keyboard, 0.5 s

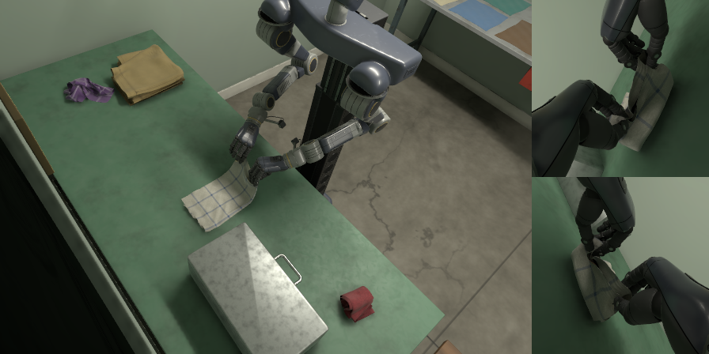R 14 1149 923, -36 86 -36, -13 -42 -90, 0, tips 14 49 121, 20 58 126, 4 53 123, -13 50 122, -28 53 109. L 74 1156 832, -42 86 -29, 91 42 -5, 0, tips 17 -47 121, 20 -58 126, 4 -55 125, -13 -50 122, -28 -53 109. Base. Camera 2041, 8 80 59, 100 -10 0

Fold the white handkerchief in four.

R> a26 r11 s21 i4 l5 L> a23 r11 s20 i4 l5
